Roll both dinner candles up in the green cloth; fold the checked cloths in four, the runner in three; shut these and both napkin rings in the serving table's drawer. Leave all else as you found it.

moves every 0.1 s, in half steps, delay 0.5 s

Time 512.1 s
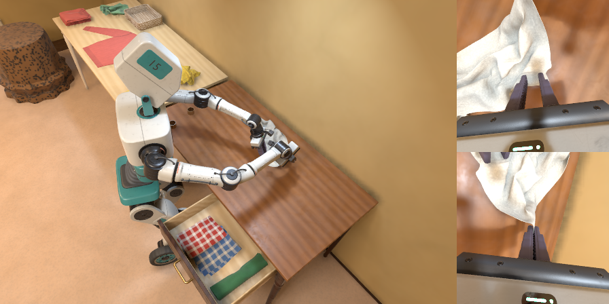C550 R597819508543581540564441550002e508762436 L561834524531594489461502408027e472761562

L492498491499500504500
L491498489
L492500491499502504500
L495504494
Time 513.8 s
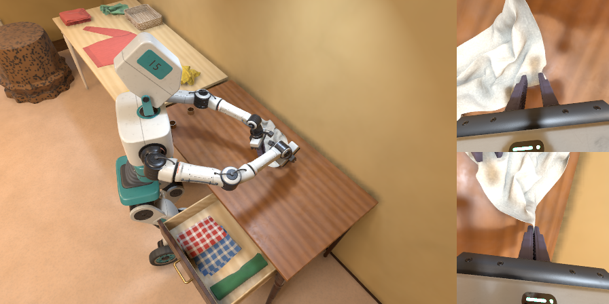C550 R597819508543581540564441550002e508762436 L559834521528595487461499408027e472760561

hold
hold
hold
L500508500500500500494
hold
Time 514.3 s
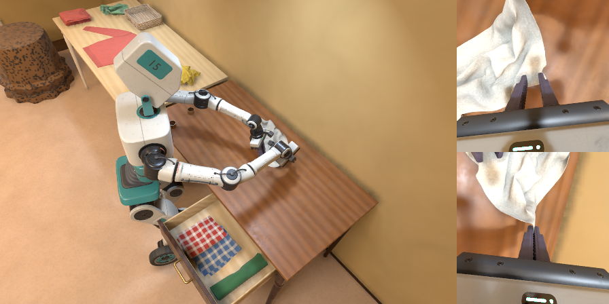C550 R597819508543581540564441550002e508762436 L559834521528595488461499408027e472760560

L500508500499500502492
L500508500499500502492
hold
hold
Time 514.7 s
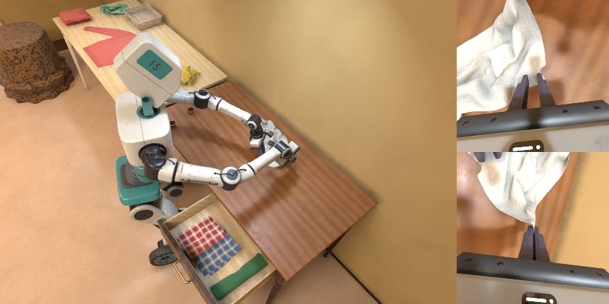C550 R597819508543581540564441550002e508762436 L559834521528595488461500408015e472760561

hold
hold
hold
hold
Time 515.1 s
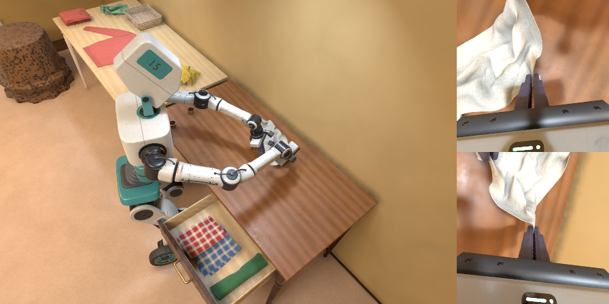C550 R597819508543581540564441550002e508762436 L559834521528595488461499408006e472760560

hold
hold
hold
hold
hold
L500510500
hold
L499508502
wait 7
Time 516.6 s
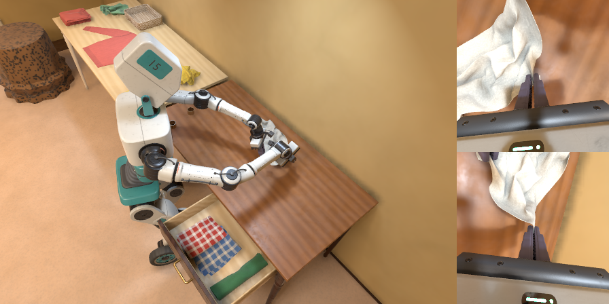C550 R597819508543581540564441550002e508762436 L559834521528595487461499408006e472760560

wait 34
L499508502502502501500
R499500497497498503500 L499502504507508498500
R496498492496496507500 L500494508512514495500
R493492487493496510500 L499480516517516493495
R488488484492496512500 L498464520521520492500
R485484481492494512500 L499454525523522493500
R482482476491494514500 L497448529523524494500
R481480475491496514500 L495444530525524495500
R480480477492496512500 L493444529525524495500
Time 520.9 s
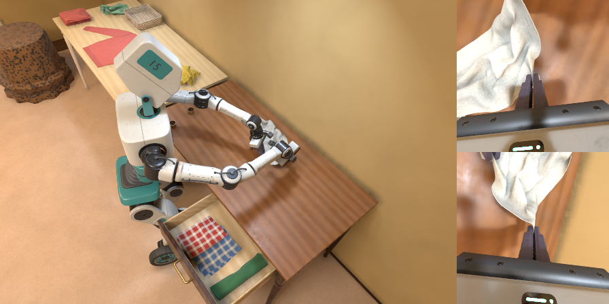C550 R597819507541582539564444552002e508761437 L559834522529595490456504410004e472760561

R480480477493494510500 L490446526523522494500
R479478479495496509500 L488448524520520496500
R480474483497504503500 L487452523516518497500
R477472487498510499500 L485454521511516497500
